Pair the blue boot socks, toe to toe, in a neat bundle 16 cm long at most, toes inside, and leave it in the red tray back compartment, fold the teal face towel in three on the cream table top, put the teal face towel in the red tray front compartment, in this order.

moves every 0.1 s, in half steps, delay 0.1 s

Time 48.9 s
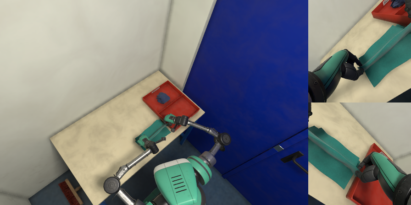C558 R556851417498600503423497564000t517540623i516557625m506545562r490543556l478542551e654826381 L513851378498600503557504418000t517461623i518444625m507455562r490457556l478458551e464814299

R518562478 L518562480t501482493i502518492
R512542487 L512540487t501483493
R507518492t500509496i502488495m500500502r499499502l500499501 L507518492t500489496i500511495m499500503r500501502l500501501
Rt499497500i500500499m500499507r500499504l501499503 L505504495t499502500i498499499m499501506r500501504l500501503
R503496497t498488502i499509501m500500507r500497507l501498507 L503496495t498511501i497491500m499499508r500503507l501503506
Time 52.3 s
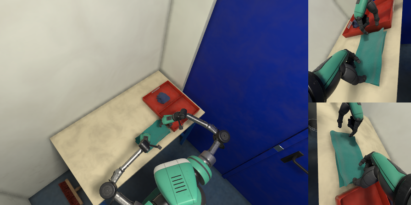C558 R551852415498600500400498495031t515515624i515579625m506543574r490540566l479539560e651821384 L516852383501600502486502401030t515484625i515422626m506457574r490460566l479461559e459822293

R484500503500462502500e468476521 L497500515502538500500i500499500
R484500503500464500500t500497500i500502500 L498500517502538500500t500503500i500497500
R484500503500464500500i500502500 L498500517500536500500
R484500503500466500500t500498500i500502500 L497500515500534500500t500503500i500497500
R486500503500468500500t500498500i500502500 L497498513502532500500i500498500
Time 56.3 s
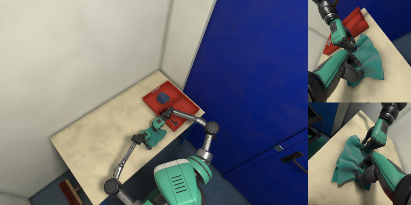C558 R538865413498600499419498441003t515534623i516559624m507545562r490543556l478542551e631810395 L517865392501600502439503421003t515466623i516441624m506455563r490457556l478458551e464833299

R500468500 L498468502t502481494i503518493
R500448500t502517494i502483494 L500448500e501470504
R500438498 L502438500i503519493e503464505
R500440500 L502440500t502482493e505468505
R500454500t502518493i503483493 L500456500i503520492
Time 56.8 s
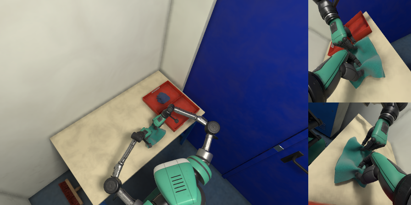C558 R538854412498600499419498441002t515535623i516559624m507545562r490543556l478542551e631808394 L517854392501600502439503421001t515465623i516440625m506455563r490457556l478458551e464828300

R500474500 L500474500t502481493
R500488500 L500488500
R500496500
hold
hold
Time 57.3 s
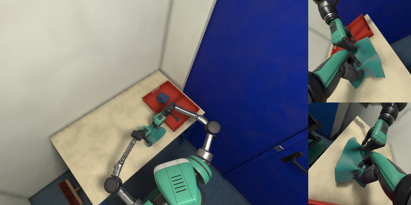C558 R538848413498600499419498441002t516535623i517559624m507545562r490543556l478542551e630805394 L517848392501600502439503421001t515465623i516441625m506455563r490457556l478458551e465825301

Rt501518494
hold
R500502500
Rt502519493i502482493
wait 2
R503486503t501519493 L500486502
R504472509 L504470507
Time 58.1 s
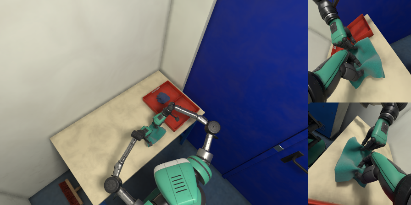C558 R538849413498600498419498441001t516536623i518559625m507545562r490543556l478542551e630805394 L517848392501600502439503421001t515465623i516441625m506455563r490457556l478458551e465825301

R509460523500498500500 L513458522500498500500
R517456539500496500500 L523456538500496500500
R528468561500492500500 L531470559500494500500
R536488578500490500500 L541488573500492500500e565472555
R537500584500490500500 L544500578500490500500e570462548
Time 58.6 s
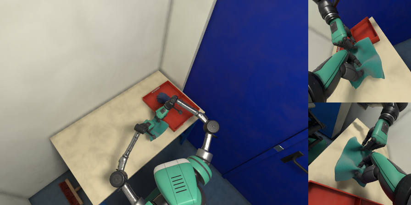C558 R542839424498600498422497437001t516536624i518559625m507545562r490543556l478542551e627803394 L523839403502600502442502419001t514465623i516441625m506455563r490457556l478458551e473819309

R534502581500490498500 L541502575502488502500e573454541
R525500560502492498500i502481492 L531500557e561466528
R516500537 L520498535502494500500e545474519
R507500515502498500500 L510500516502496500500
R503500503
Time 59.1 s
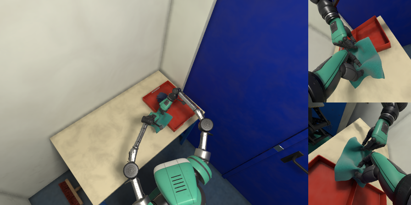C558 R550840440498600498426497433001t517536624i519559625m507545562r490543556l478542551e618803397 L531839418501600501448502415001t514464623i516441625m506455563r490457556l478458551e491809319

L498500500
hold
hold
hold
hold
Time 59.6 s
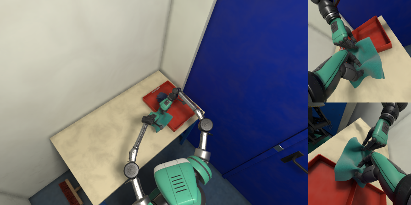C558 R550840440498600498426497432001t517536624i519559625m507545562r490543556l478542551e617803397 L531839418501600502448503415001t514464623i516441625m506455563r490457556l478458551e491809319

R502496498
hold
R500498500
hold
hold
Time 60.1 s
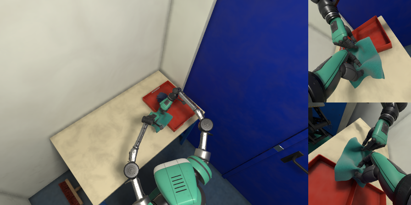C558 R550840440498600499426498433001t517536624i519559625m507545562r490543556l478542551e617803397 L531839418501600502448503415001t514464623i516441625m506455563r490457556l478458551e491809319

B500499499
B502491493
B505477484
B507462474
B509452467
B510450465
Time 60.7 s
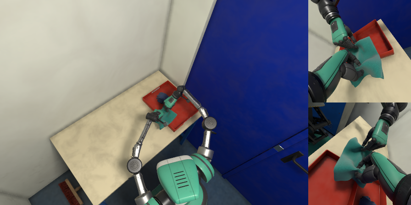C558 R562839448499600499423498436001t517536624i519559625m507545562r490543556l478542551e629803402 L543839427502600503444504417001t514464623i516441625m506455563r490457556l478458551e499809331

B509454468
B506464475
B504479485
hold
hold
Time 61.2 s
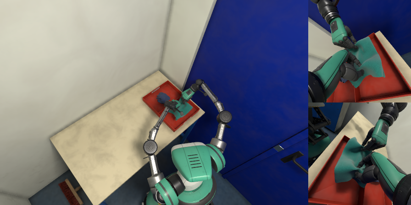C558 R596840468497600498417497444001t516536624i519559625m507545562r490543556l478542551e655803414 L574840448501600502436502423001t515464623i516441625m506455563r490457556l478458551e519809355

hold
hold
hold
hold
hold
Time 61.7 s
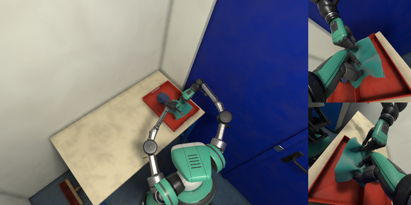C558 R595840467498600499417497444001t516536624i519559625m507545562r490543556l478542551e655803414 L574840448502600502436503423001t515464623i516441625m506455563r490457556l478458551e519809356

R500508500 L500508500
R505524503 L505522503
R510544506 L510544506
R511558506 L511558506
R509564504 L509564502
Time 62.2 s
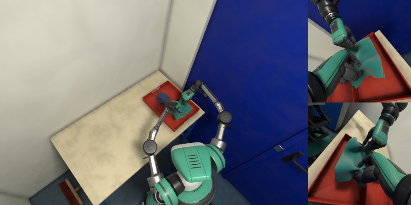C558 R596845468498600499417498444001t516536624i519559625m507545562r490543556l478542551e656805414 L574845448502600502436503423001t515464623i516441625m506455563r490457556l478458551e519812356

R505564503 L504562501
R502560500 L502560500e494524501
R500554498 L500554500e494520501
R500538498 L500540498e494516501
R502526500 L500528498
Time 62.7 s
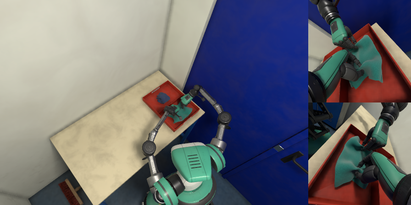C558 R597862468498600499417497444001t516536624i519559625m507545562r490543556l478542551e658810415 L576861449502600502436503423001t515464623i516441625m506455563r490457556l478458551e518819357

R504516501t501512496i500487495m500499503r500499502l500499501 L498512498t502487496i503514495m500500502r500501502l500501501
R505516503t500502499i498497499m500498507r500498507l501498505 L497512497t501497499i501504498m500501506r500504504l501503503
R505514505t500490501i497508501m500501508r500498506 L495512497498500500500t500510501i499492500m500503508r500502508l501503508
R508512507t500494501i497505501m500501507l501499506 L495510497t500506501i499497500m500501508r500501507
R508512508t500489501i497510501r500500502l500499504 L495508497t500512501i499492500l500500505
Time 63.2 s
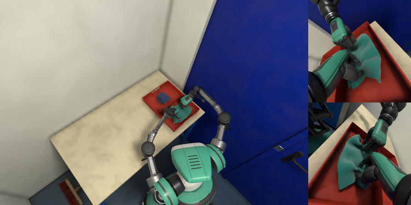C558 R597864468497600499417497444004t515533624i517561625m507544569r490541561l479540555e658811415 L575864448502600503436503423003t515466623i516437625m506457568r490460561l479461555e516821357

R508512508t501492501i498507501r500500502 L495508497i499494501m500500502r500500502
R508510507t501486501i499512500m500500501r500500502 L495508497t501517501i499489501m500500502
R508510507t501492501i499508500m500499501r500500502l500500501 L495508497t501513501i499493501r500500501
R508510507t501487500i499513500r500500502 L495508497t501517500i500488500
R506510507t500491500i499510500m500499501 L493508497t501512501i500492500
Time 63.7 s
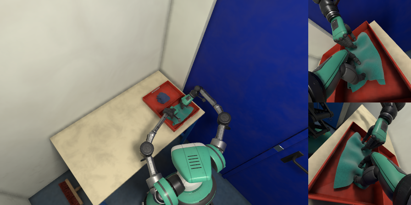C558 R599864470497600499417497444019t515523624i515570625m507544573r490540564l479539559e658811415 L574864447502600502436503423020t515478624i515428625m506457574r490460566l478461559e514820356

R506510507t500486499i499515500 L493508495t501516500i500488499
R506508507i500511500 L495508495
R505508505t500486499i500514500 L495508497t500515499i500488499
R505508505i501512500 L495508497i500490500
hold
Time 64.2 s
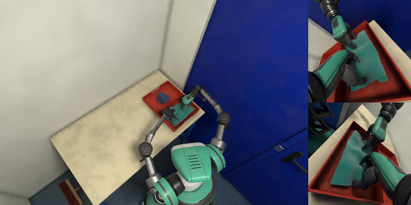C558 R601864471497600499417497444039t515509623i514583624m507543574r490540566l478539560e658812415 L573864445502600502436503423039t515491624i515417624m506457574r490460566l478461560e512820355

Rt500506501i501495501 L498504500t500493501i501507501m500500499
Rt500519501i501480500m500500497r500500497l501500498 Lt500480501i501520500m500500497r500500497l501499498
Rt501527499i502472498l501500497 Lt501472499i502528497
R502506502500500498500t499500500i500498500m500500501r500500501l501500500 Lt501478498m500500497r500500497l501500497
R502500502t500490500i500510500l500500502 L500498500t500490498i501512497r500500499l500500499
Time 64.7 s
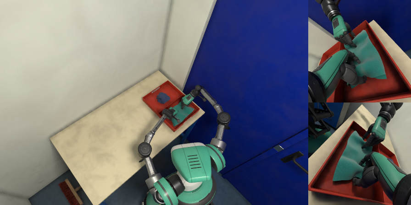C558 R601864471497600499417496444025t516520624i515576625m507544572r490540564l479539558e658812415 L573864445502600503436504423024t516481624i515427625m506457572r490460564l479460558e511821355

R505486503i499512500l500500502 L498484500t499504500i501500500m500500501r500500501l500500501
R502460502t500496500i500505500 L498460500t499512501i499491501m500500502r500500502l500500502
R498432498t500494500i500507500 L498432500t500519502i499481502m500500502r500500502
R498414492t499489500i500509500 L500414492t500520501i499479501m500500503r500500502l500500502e507456496
R498408482t500484500i500512500 L500408480t500520500i500480500e498450490
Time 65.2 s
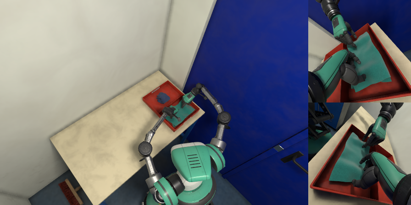C558 R601856471497600498417497444041t515510624i515588625m507543574r490540566l479539560e657809415 L572856445502600502436503423029t515484624i515423625m506457572r490460565l479461558e512817355

R497408468t500483499i500513499 L497408468t500518499i500483499e486444481
R494412454t500488499i500510499 L494412454t500515498i500486498e476438473
R494426454 L494426454e475448471
R496446464 L497446466
R498468480 L498468480t500502500
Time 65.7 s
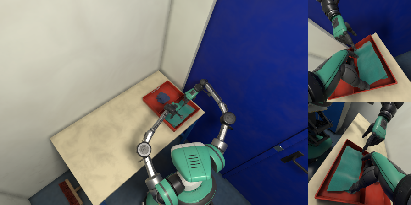C558 R600833462498600499417498444071t515488623i515605624m507543574r490540566l479539560e661802411 L571833436502600503436503423069t515511623i515396624m506457574r490460566l479460560e508802349

L498492492498500500500
L500500500
hold
hold
hold
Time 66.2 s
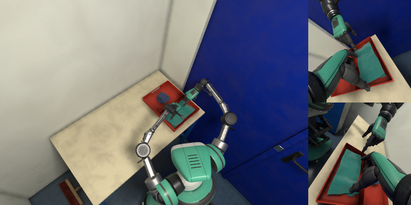C558 R600829460498600499417497444071t515488623i515605624m507543574r490540566l479539560e662801410 L571829434501600502436502423071t515513623i515395623m506457574r490460566l479460560e507800348

hold
R498500498
L500500498
hold
hold
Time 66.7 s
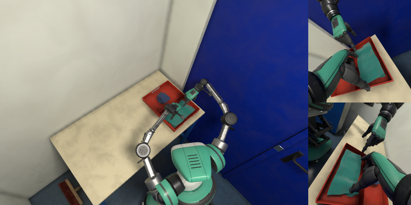C558 R599829460498600499417497444071t515488623i515605624m507543574r490540566l479539560e662801410 L571829434501600502436502423071t515513623i515395623m506457574r490460566l479460560e507800348

hold
R500500500
hold
hold
hold
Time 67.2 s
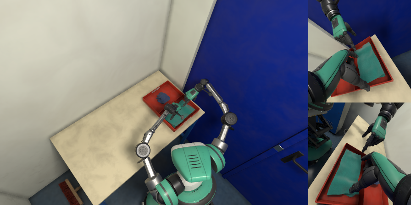C558 R599829460498600499417497444071t515488623i515605624m507543574r490540566l479539560e662801410 L571829434501600502436502423071t515513623i515395623m506457574r490460566l479460560e507800348

L500500500
hold
hold
hold
hold
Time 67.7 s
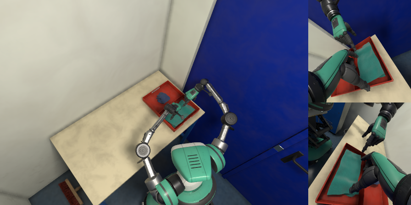C558 R599829460498600499417497444071t515488623i515605624m507543574r490540566l479539560e662801410 L571829434501600502436502423071t515513623i515395623m506457574r490460566l479460560e507800348

done
